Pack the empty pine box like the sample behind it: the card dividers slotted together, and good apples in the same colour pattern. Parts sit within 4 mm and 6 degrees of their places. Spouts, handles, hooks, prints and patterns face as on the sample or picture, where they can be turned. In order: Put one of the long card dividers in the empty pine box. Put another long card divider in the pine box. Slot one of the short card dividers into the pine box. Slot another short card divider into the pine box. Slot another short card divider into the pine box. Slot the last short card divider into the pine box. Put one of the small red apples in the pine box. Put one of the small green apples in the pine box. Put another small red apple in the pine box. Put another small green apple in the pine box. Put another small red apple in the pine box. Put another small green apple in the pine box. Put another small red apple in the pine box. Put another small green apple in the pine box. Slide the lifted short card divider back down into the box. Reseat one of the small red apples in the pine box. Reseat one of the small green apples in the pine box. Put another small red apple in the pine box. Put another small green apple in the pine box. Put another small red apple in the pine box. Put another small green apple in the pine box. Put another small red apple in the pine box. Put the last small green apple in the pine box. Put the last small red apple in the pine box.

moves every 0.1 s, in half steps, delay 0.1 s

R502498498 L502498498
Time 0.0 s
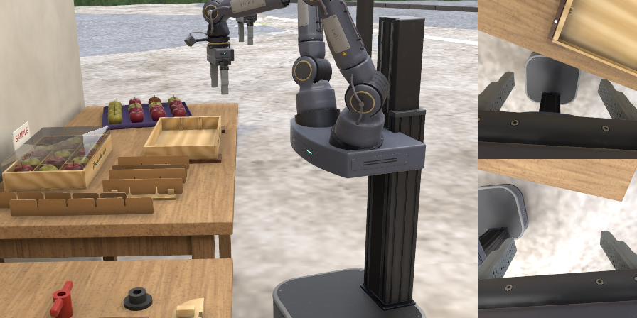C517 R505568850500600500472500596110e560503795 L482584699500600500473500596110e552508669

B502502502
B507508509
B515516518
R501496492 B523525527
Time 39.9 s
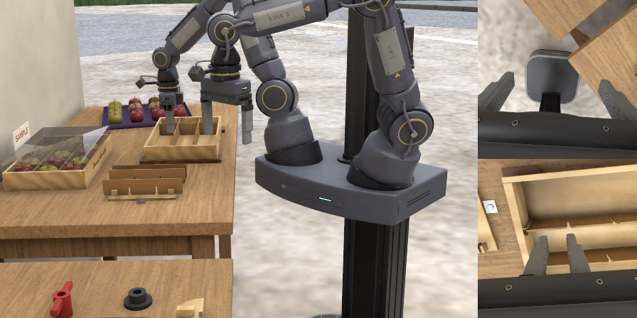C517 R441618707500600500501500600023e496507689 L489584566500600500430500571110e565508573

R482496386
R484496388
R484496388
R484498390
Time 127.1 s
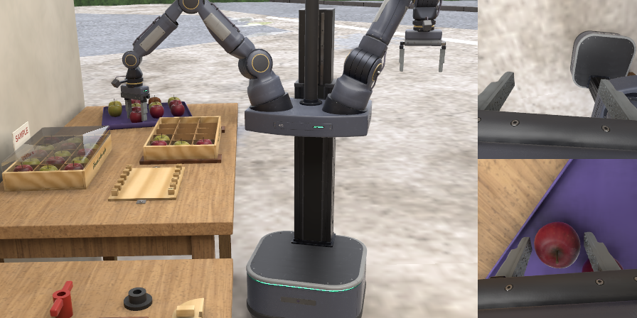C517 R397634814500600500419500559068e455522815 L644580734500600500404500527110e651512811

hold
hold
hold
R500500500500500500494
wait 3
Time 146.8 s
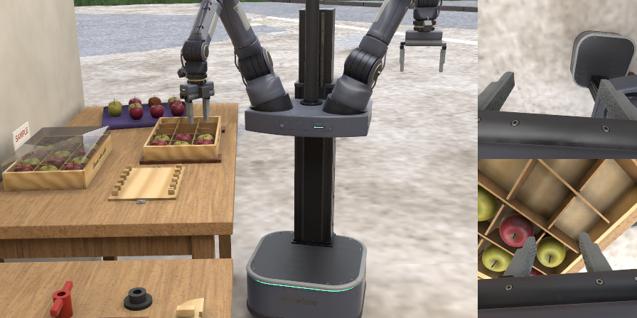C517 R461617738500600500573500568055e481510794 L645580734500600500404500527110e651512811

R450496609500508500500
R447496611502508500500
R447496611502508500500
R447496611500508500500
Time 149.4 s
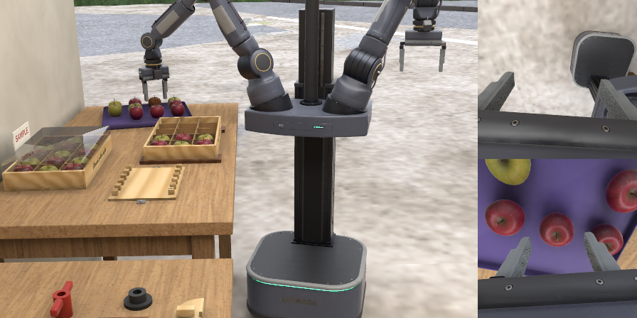C517 R413620838500600500587500549068e470511818 L645580734500600500404500527110e651512811

hold
hold
R502516500
R500534500
R500552500
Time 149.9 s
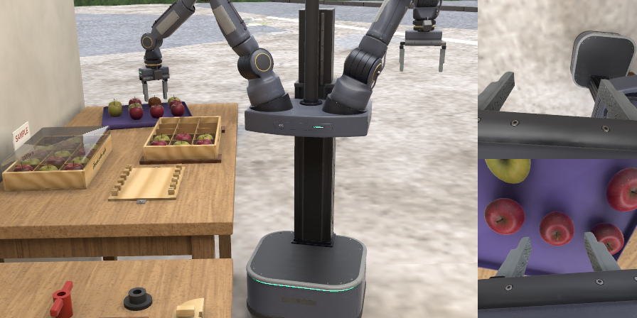C517 R413621838500600500587500549068e469512818 L645580734500600500404500527110e651512811

R500554502
R502548502
R500532500500500502500
R502516500
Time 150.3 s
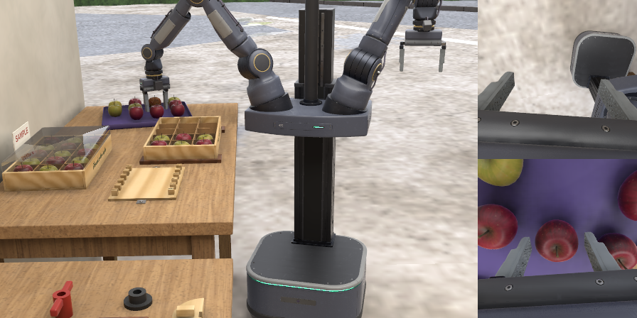C517 R413632838501600500587500549068e462516815 L644580734500600500404500527110e651512811

R502506500
hold
R500500500500500500479
R500498500
hold
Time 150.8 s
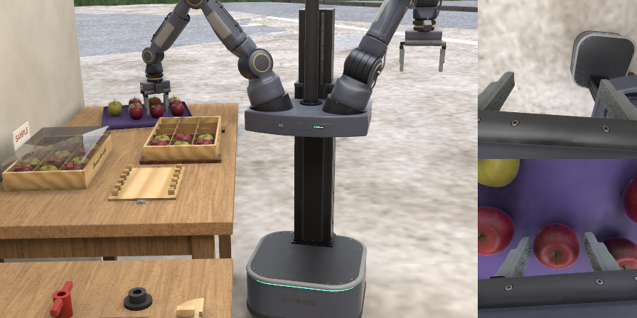C517 R413634838500600500587500549068e461517815 L645580734500600500404500527110e651512811

hold
hold
hold
hold
R502500500500500500492
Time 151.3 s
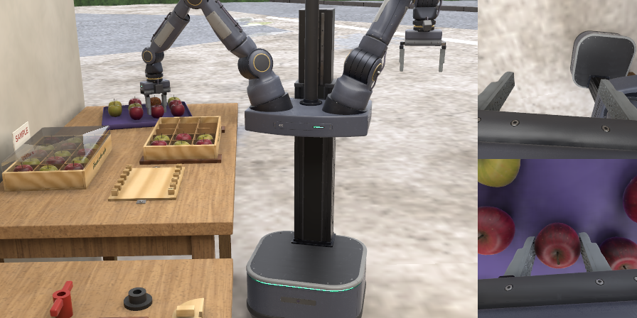C517 R413634838500600500587500549054e461517815 L645580734500600500404500527110e651512811

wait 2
R500478500
R501456496
R506440477
R512440451
R517452424500496500500
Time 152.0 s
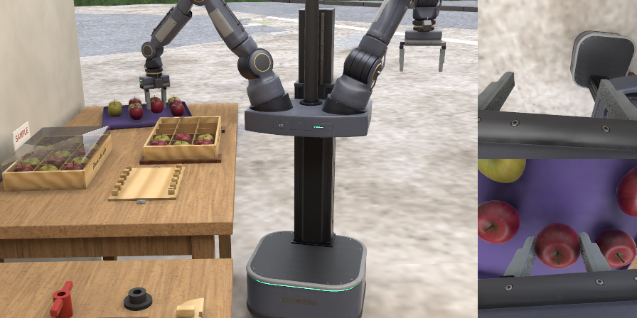C517 R414627836500600500587500549054e466514816 L644580734500600500404500527110e651512811

R518466404500492500500
R519480396500490500500
R522486392500490500500
R522488392500490500500
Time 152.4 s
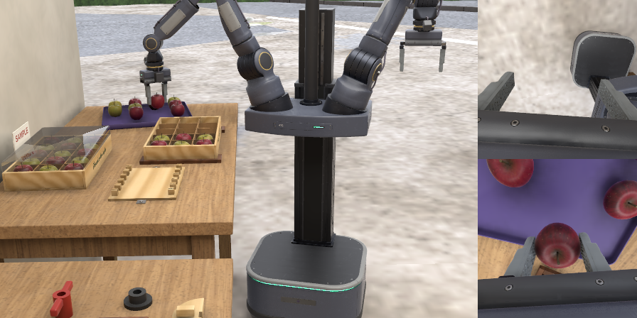C517 R417619818500600500585500553054e475508817 L645580734500600500404500527110e651512811

R522488392500490500500
R522490392500492500500
R522490392498492500500
R522488392498490500500
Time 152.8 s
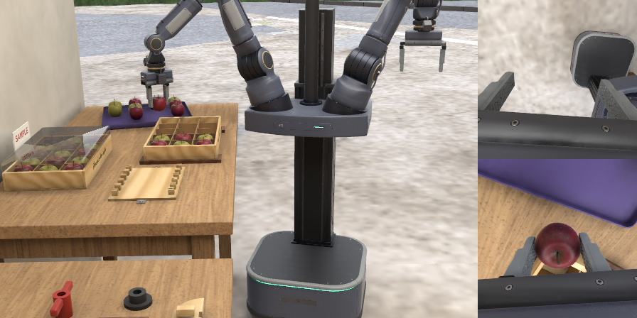C517 R421617796500600501581500558054e478507815 L645580734500600500404500527110e651512811

R521488394498490500500
R521488394500490500500
R521490394500490500500e495510459
R521490394500490500500
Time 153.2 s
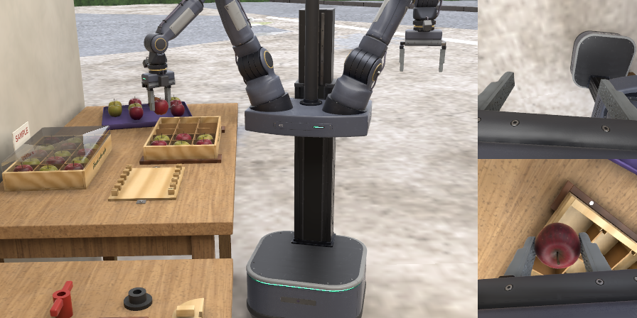C517 R426615774500600500577500564054e477508808 L645580734500600500404500527110e651512811

R521492396498492500500
R520500402498492500500
R518512412500494500500
R513530433500496500500
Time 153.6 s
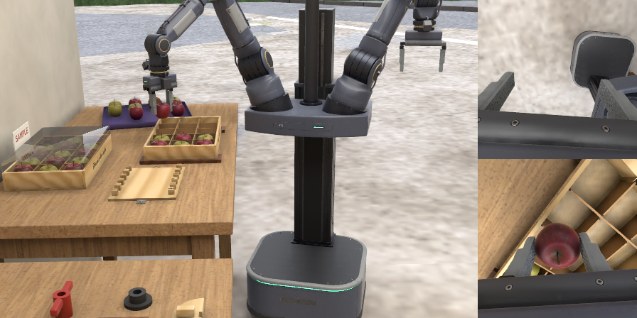C517 R430614752500600500573500568054e477511797 L645580734500600500404500527110e651512811

R509546455
R503548480
R501540496
R501522504
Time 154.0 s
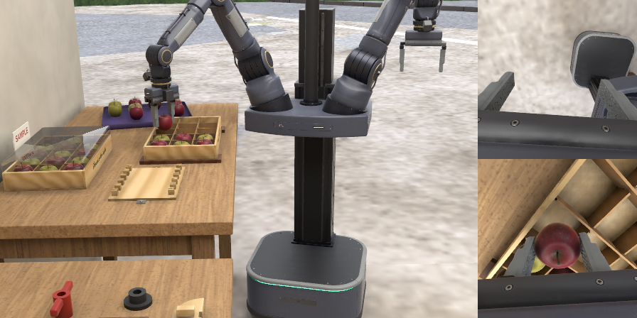C517 R432622742500600501572500570054e475516787 L645580733500600500404500527110e651512811

hold
hold
hold
hold
R500498502
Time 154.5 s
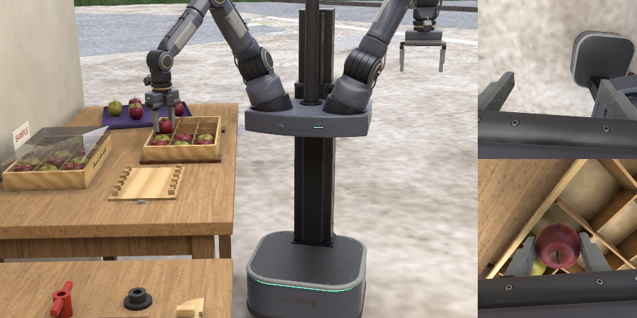C517 R432625742500600500572500570054e474517786 L645580734500600500404500527110e651512811

R499498504
hold
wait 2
R500500502
R500504502
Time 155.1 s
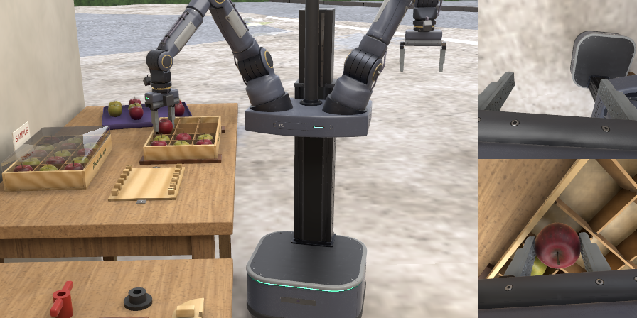C517 R432625742500600500572500570054e474517786 L645580734500600500404500527110e651512811

R500508502
R500510502
R500512502
R502510500
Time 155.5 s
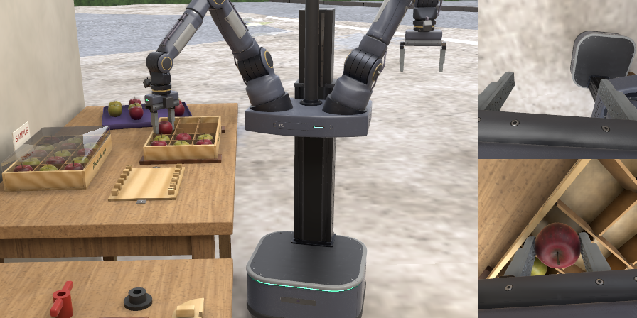C517 R432627742500600500572500570054e474518785 L645580734500600500404500527110e651512811

R502510500
R502510502
R500510502
R500510502
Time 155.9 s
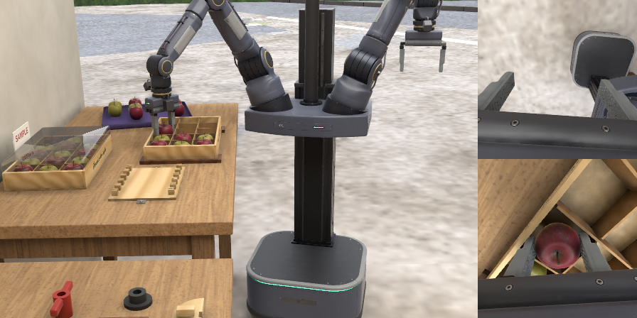C517 R432630742500600500572500570054e473519784 L645580734500600500404500527110e651512811

R502510502
R502510502
R502510502
R500508502500500500510
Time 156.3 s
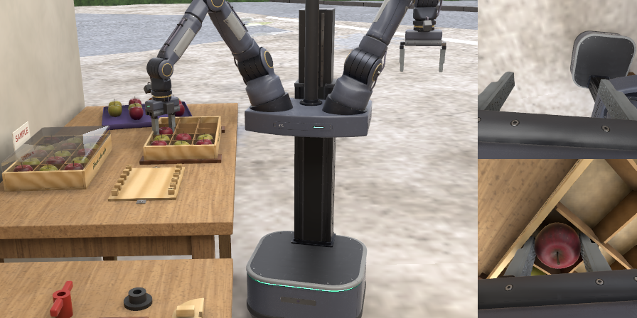C517 R432632742500600500572500570054e472520783 L645580734500600500404500527110e651512811

hold
hold
hold
hold
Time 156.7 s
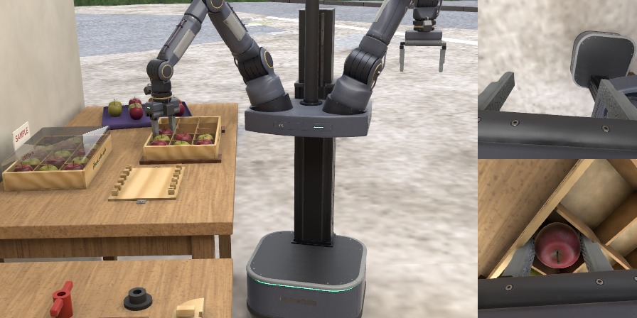C517 R432633742500600500572500570060e472521782 L645580734500600500404500527110e651512811

R500498500498500500496
hold
hold
hold
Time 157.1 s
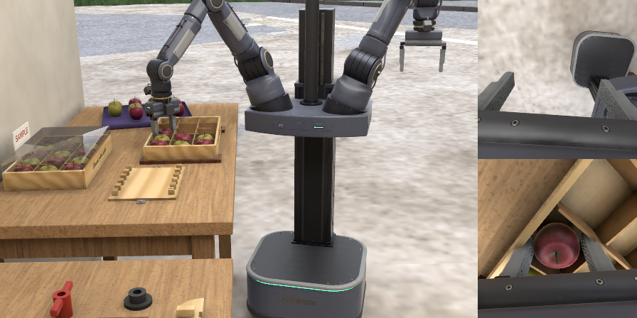C517 R432633742500600500572500570058e472521782 L645580734500600500404500527110e651512811

hold
hold
R501500504
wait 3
R500490502
R500484502
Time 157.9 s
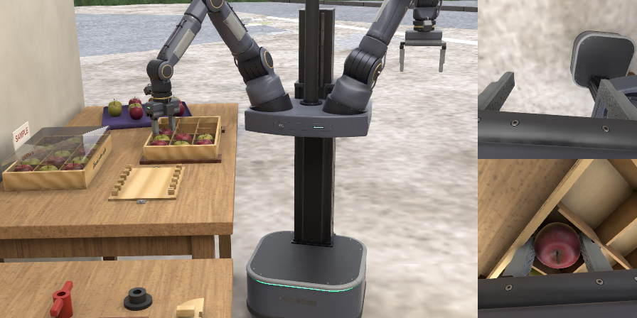C517 R432633742500600500572500570056e472521783 L645580734500600500404500527110e651512811

R500486502
hold
hold
hold
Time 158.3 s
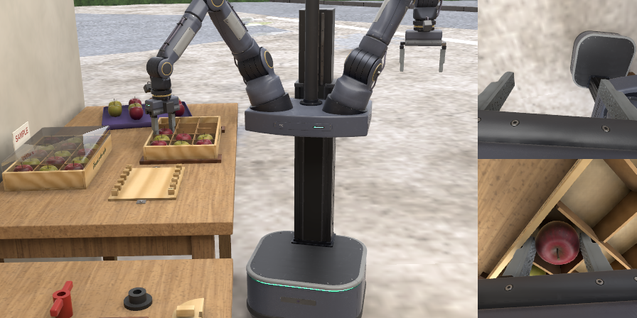C517 R432631742500600500572500570056e472520783 L645580734500600500404500527110e651512811

R502476502
R501454506
R494438521
R485440540
